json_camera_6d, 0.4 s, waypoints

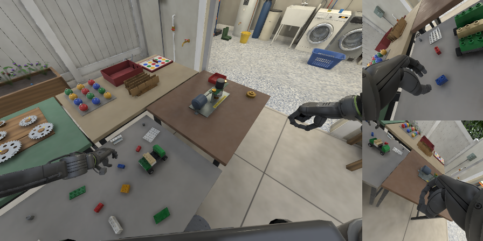R 393 21 438, 0 66 75, -63 -58 51, 0, tips 14 33 90, 17 42 91, 6 37 57, -8 35 50, -18 34 46. L -334 197 625, 0 66 75, -12 75 -65, 28, tips 12 -19 104, 20 -60 106, 5 -60 106, -8 -34 56, -18 -33 50. Base. Head -4 49. Camera 1435, 0 -66 -75
{"right": {"position": [0.393, 0.021, 0.438], "rotation": [-0.776, 0.473, -0.417, -0.630, -0.585, 0.511], "gripper": 0.000, "thumb": [0.014, 0.033, 0.090], "index": [0.017, 0.042, 0.091], "middle": [0.006, 0.037, 0.057], "ring": [-0.008, 0.035, 0.050], "little": [-0.018, 0.034, 0.046]}, "left": {"position": [-0.334, 0.197, 0.625], "rotation": [0.993, 0.088, -0.078, -0.117, 0.748, -0.653], "gripper": 0.028, "thumb": [0.012, -0.019, 0.104], "index": [0.020, -0.060, 0.106], "middle": [0.005, -0.060, 0.106], "ring": [-0.008, -0.034, 0.056], "little": [-0.018, -0.033, 0.050]}, "base": [0.000, 0.000, 0.000], "head": [-0.074, 0.852]}

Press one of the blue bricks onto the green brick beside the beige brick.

{"right": {"position": [0.393, 0.021, 0.438], "rotation": [-0.776, 0.473, -0.417, -0.630, -0.584, 0.511], "gripper": 0.000, "thumb": [0.014, 0.035, 0.090], "index": [0.017, 0.041, 0.091], "middle": [0.006, 0.037, 0.057], "ring": [-0.009, 0.035, 0.049], "little": [-0.018, 0.034, 0.045]}, "left": {"position": [-0.328, 0.203, 0.631], "rotation": [0.991, 0.101, -0.084, -0.131, 0.746, -0.653], "gripper": 0.028, "thumb": [0.012, -0.019, 0.105], "index": [0.020, -0.059, 0.106], "middle": [0.005, -0.060, 0.106], "ring": [-0.009, -0.034, 0.055], "little": [-0.018, -0.033, 0.050]}, "base": [0.000, 0.000, 0.000], "head": [-0.074, 0.852]}
